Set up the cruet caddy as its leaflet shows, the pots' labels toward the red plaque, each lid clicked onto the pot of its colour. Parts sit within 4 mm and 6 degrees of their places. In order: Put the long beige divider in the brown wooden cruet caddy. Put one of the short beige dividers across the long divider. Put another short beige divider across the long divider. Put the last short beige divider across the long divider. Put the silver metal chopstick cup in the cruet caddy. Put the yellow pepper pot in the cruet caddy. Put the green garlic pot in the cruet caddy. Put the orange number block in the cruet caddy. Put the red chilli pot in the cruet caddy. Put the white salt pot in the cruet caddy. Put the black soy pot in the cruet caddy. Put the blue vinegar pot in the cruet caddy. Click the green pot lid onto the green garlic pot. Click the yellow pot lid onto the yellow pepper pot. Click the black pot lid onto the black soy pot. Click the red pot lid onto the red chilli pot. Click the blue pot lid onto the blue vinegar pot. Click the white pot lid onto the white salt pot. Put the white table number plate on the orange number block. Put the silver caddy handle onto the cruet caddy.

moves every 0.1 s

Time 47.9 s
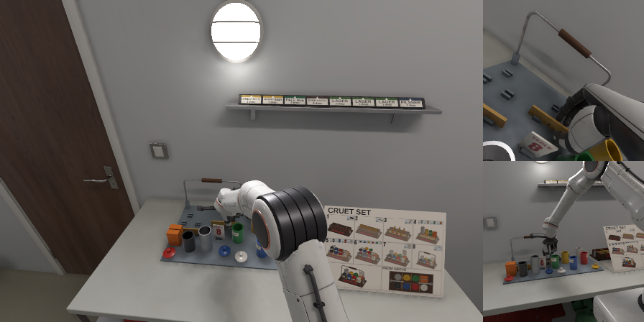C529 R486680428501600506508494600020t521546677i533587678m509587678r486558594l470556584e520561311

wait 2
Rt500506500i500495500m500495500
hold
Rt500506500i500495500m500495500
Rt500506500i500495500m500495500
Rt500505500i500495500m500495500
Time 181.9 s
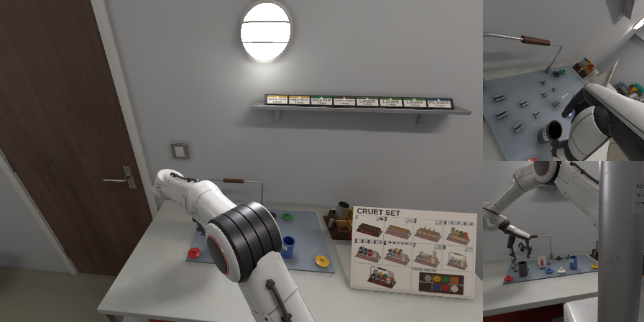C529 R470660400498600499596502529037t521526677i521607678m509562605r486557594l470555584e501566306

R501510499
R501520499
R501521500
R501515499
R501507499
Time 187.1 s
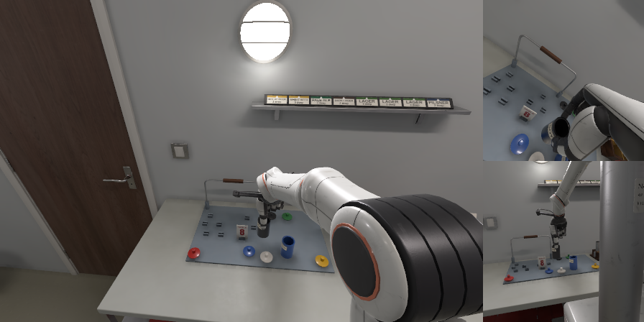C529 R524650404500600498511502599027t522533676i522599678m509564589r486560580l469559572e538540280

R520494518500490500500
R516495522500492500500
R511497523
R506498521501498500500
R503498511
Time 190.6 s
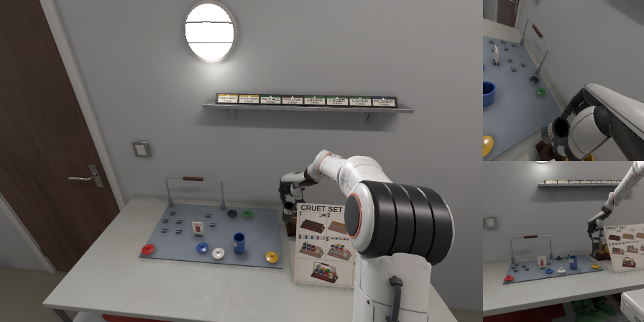C529 R554648423502600498452502588027t521533676i522599678m509564589r486560580l469559572e551550300

R531500507500482500500
R530501506500483500500
R525501506500485501500
R521502505500488501500
R516504503500491500500
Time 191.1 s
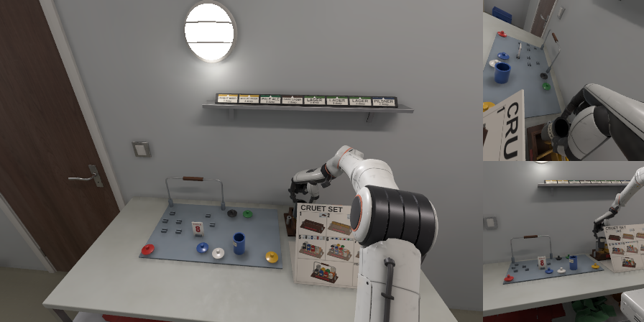C529 R567649426502600499429502570027t521533676i522599678m509564589r486560580l469559572e561560311

R512506501500494500500
R506508501500497500500
R502509500
R500507499500500500500
R499504499t503516497r499501499
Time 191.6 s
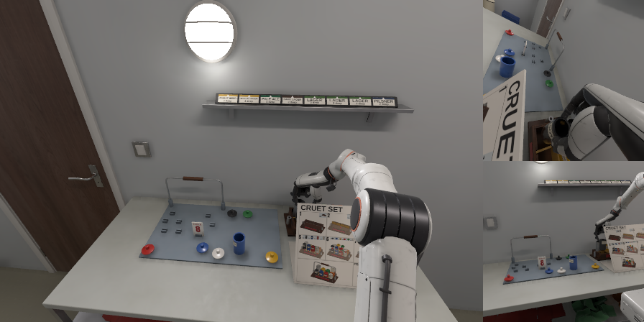C529 R570654427502600499426502567027t522533676i522599678m509564589r486560580l469559572e564565315

hold
R500500499
hold
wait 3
Rt500516497
R498499499
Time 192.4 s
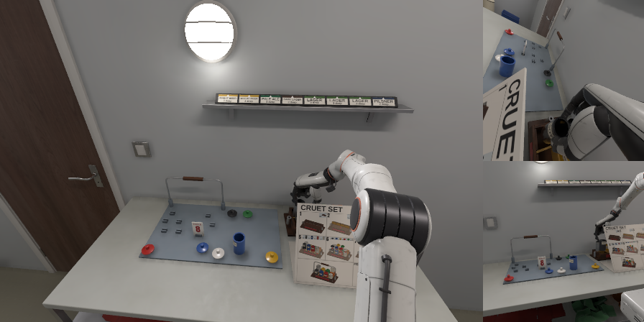C529 R570655427502600499426502567027t523533676i522599678m509564589r485561579l469559572e564565315

hold
hold
hold
R501504497501500499500
R501509496501500497500
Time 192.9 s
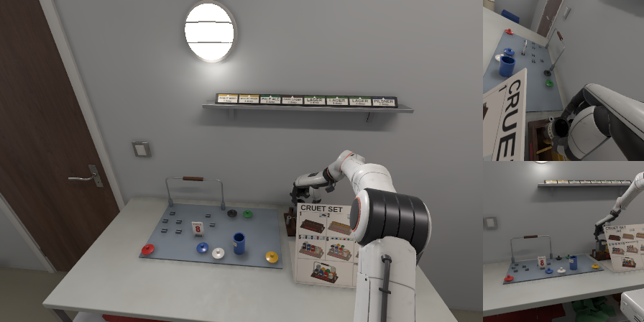C529 R570655427502600499426502567027t522533676i522599678m509564589r485561579l469559572e563564315

R500509496
R500506498
R500507499
R500509499
R500511499
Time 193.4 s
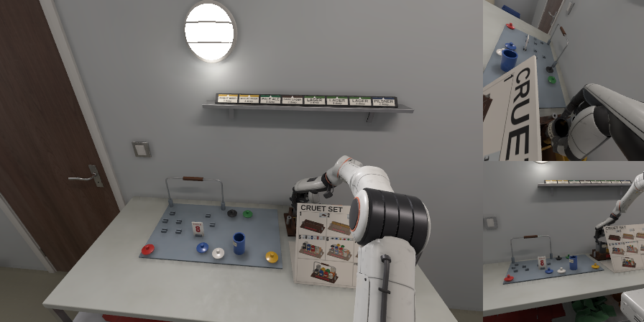C529 R570661426504600500426504567027t522533676i522599678m509564589r485561579l469559572e563565315

R500513499
R500513499
R500511499
R500507499
R500505498
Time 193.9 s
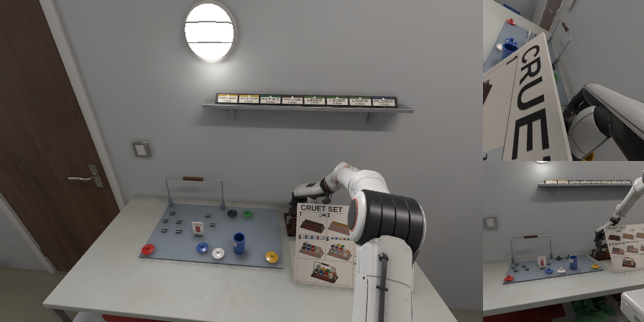C529 R570668426504600500426504567027t522533676i522599678m509564589r485561579l469559572e564567317

R500503498
R500501499
hold
R500501499
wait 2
Rt501508499i501492499
Rt500501500i500499500
Rt500499500i500501500
Rt500499500i500502500
Rt500498500i500502500
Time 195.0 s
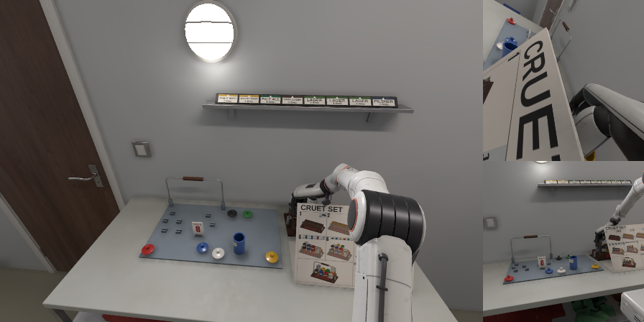C529 R570669426505600500426504567030t522531677i521601678m509564589r485561579l469559572e564567317

Rt500497500i500502500
Rt500495500i500504500m500499506r500498505l501498505
R500499499m500499508l500498505
Rm500499508r500498510l501497508
Ri500501500m499500509r500499507l500499505
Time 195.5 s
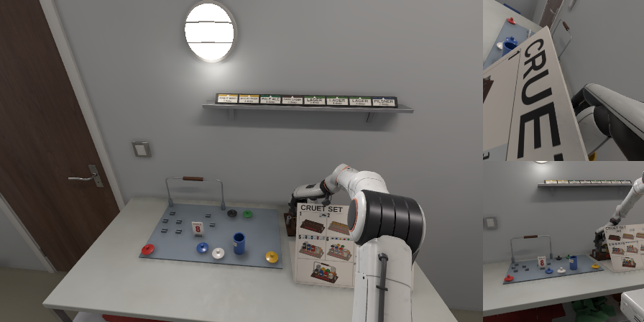C529 R570669426505600500426504567036t522526677i521606678m509563596r485558586l469557577e564567317

Rm499499508r500500505l500500504
Rr500500503l501500502
R500494499m500500503r500500503l501500502
R500486499l501500502
R499481499500501500500r500499502l501500502
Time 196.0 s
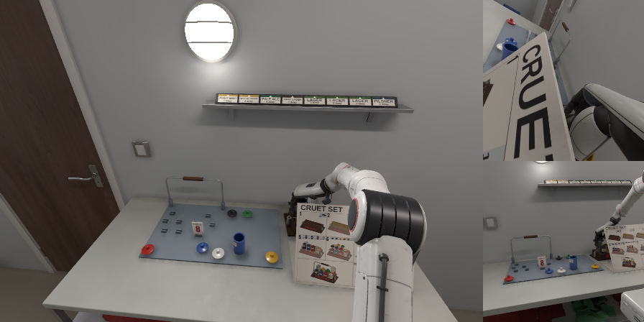C529 R570666426505600500426504567037t522526677i521607678m509562605r486558593l469556583e564566316

R496481498500503500500
R493485497500506500500l501499501
R491489497500509500500l500499501
R489491496501513499500
R486493496501515499500
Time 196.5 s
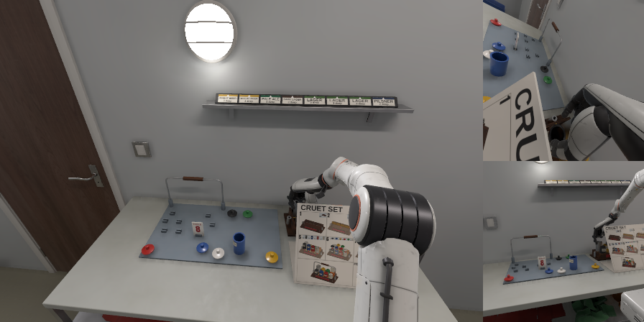C529 R566659425505600500437503577037t522526677i521607678m509562605r486557594l470555585e560559310

R484495495501516499500
R483497495501518499500
R483497495501518499500
R483497495501518499500
R483498495500518498500
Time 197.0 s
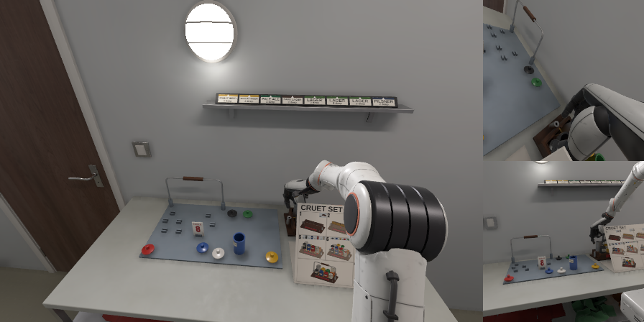C529 R557658424505600499466502594037t522526677i521607678m509562605r486557594l469555585e552551302

R483498494500518498500
R483498495500517498500
R485498495500515498500
R486498496500515498500
R486498496500515498500
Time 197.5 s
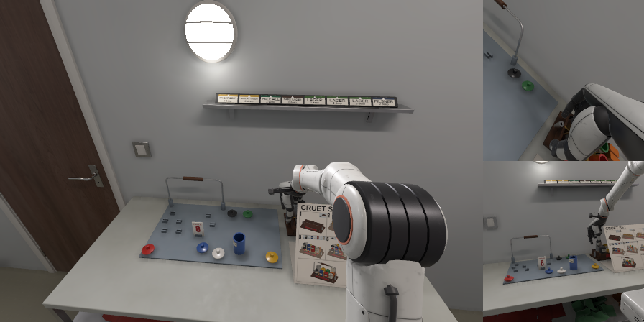C529 R549657421506600498498503600037t522526677i521607678m509562605r486557594l469555585e545547297

R486498496500515498500
R485498496500516498500
R484498496500517498500
R484498495500518498500
R484498495500519498500
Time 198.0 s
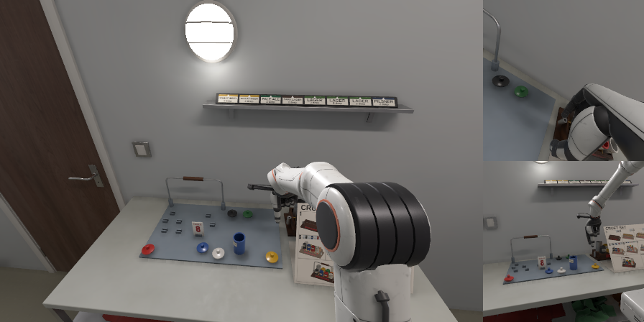C529 R540656419506600496529502596037t522526677i521607678m509562605r486557594l469555585e539547296

R484497496499519498500
R484498496499518498500
R484498495499518498500
R484498495499519498500
R484498495499519498500
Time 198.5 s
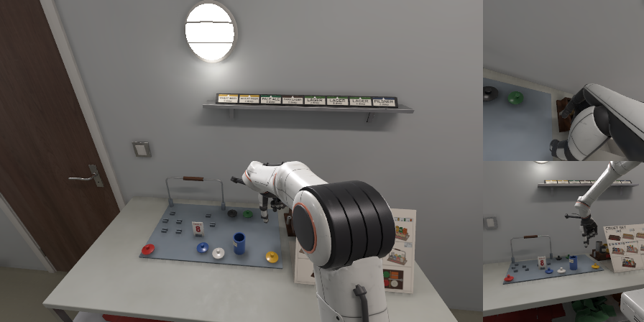C529 R531655417505600494561501580037t522526677i521607678m509562605r486557594l469555585e532549299

R483499495498519498500
R484499495498518498500
R484499495498518499500
R484498495499518499500
R483498496499519499500
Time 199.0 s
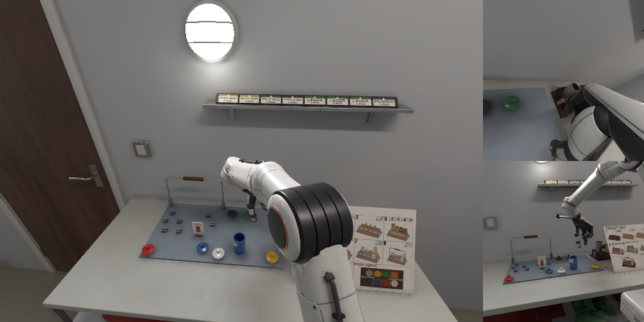C529 R521655415504600492584501554037t522526677i521607678m509562605r486557594l469555585e524555306

R484498495498519499500
R484499495498518499500
R484499495498518499500
R484499495498518500500
R484499495498519500500
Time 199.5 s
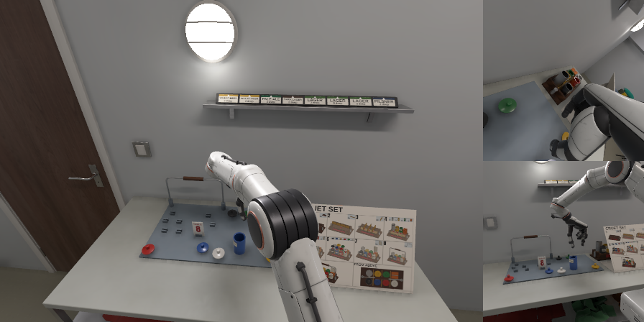C529 R512654413502599490598500521037t522526677i521607678m509562605r486557594l469555585e517565314

R484499495498519500500
R484499494498518500500
R484499493498518500500
R485500490498517500500
R486502486498515501500
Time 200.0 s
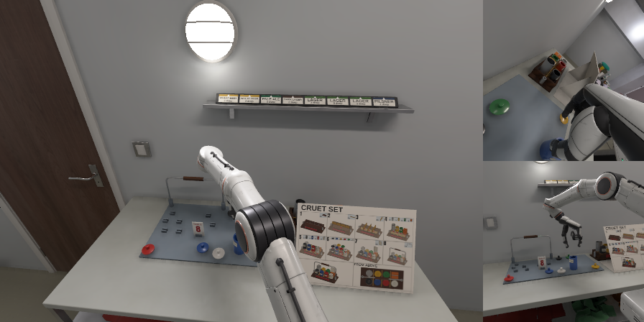C529 R503654410499599488599500487037t522526677i521607678m509562605r486557594l469555585e511579322

R489502482498513501500
R491503479498510500500
R493504477498507500500
R495504475499504501500
R498505481499502501500
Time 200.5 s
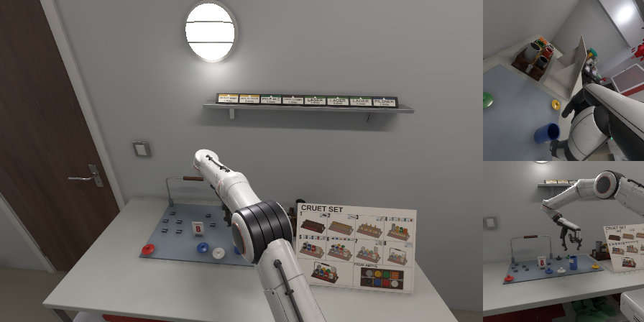C529 R498656399496599487595500470037t522526677i521607678m509562605r486557594l469555585e510575320

R500507491
R501508498
R501506499
R501502499
R501501498
